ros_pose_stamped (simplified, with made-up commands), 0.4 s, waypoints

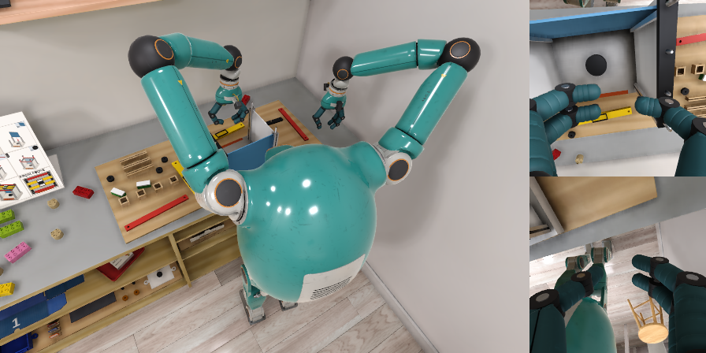R 299 -242 255, 0 1 -100, -6 -100 -1, 31, tips 0 -25 145, 12 23 147, -12 23 147. L 387 109 272, -10 7 -99, -7 99 8, 33, tips 0 26 129, 12 -24 131, -12 -24 131. Base. Camera -374 317 1001, 54 -27 -79, -35 -93 8
right_pose: {position: {x: 0.2992, y: -0.2420, z: 0.2548}, orientation: {x: -1.000, y: 0.031, z: 0.000, w: 0.005}}
right_gripper: {position: 0.0308}
right_thumb: {thumb_x: 0.0000, thumb_y: -0.0245, thumb_z: 0.1452}
right_index: {index_x: 0.0115, index_y: 0.0234, index_z: 0.1466}
right_middle: {middle_x: -0.0115, middle_y: 0.0234, middle_z: 0.1466}
left_pose: {position: {x: 0.3874, y: 0.1093, z: 0.2724}, orientation: {x: 0.037, y: -0.998, z: -0.037, w: 0.047}}
left_gripper: {position: 0.0328}
left_thumb: {thumb_x: 0.0000, thumb_y: 0.0256, thumb_z: 0.1293}
left_index: {index_x: 0.0115, index_y: -0.0243, index_z: 0.1305}
left_middle: {middle_x: -0.0115, middle_y: -0.0243, middle_z: 0.1306}
base: {forward: 0.0000, left: 0.0000, turn_left: 0.000}

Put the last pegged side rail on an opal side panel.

right_pose: {position: {x: 0.2990, y: -0.2416, z: 0.2549}, orientation: {x: -1.000, y: 0.031, z: 0.000, w: 0.004}}
right_gripper: {position: 0.0298}
right_thumb: {thumb_x: 0.0000, thumb_y: -0.0238, thumb_z: 0.1452}
right_index: {index_x: 0.0115, index_y: 0.0228, index_z: 0.1463}
right_middle: {middle_x: -0.0115, middle_y: 0.0229, middle_z: 0.1459}
left_pose: {position: {x: 0.3873, y: 0.1097, z: 0.2724}, orientation: {x: 0.037, y: -0.998, z: -0.036, w: 0.046}}
left_gripper: {position: 0.0327}
left_thumb: {thumb_x: 0.0000, thumb_y: 0.0261, thumb_z: 0.1291}
left_index: {index_x: 0.0115, index_y: -0.0248, index_z: 0.1303}
left_middle: {middle_x: -0.0115, middle_y: -0.0245, middle_z: 0.1303}
base: {forward: 0.0000, left: 0.0004, turn_left: -0.225}
